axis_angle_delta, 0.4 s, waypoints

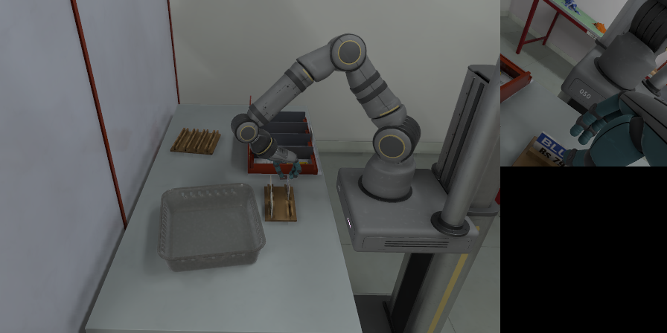R 340 -35 84, -8 -19 -98, -100 5 7, 15, tips 13 26 105, 20 53 106, 6 53 106. Base. Camera 432 897 731, 1 -83 -55, -100 -2 0

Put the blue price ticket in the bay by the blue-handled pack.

position: -1.0 -0.7 -2.2; rotation: 0.03 0.01 1.00 2.3; gripper: 1.5; thumb: 0.0 -0.1 -0.1; index: 0.0 0.0 0.0; middle: 0.0 0.0 0.0
base: 0.0 0.0 0.0
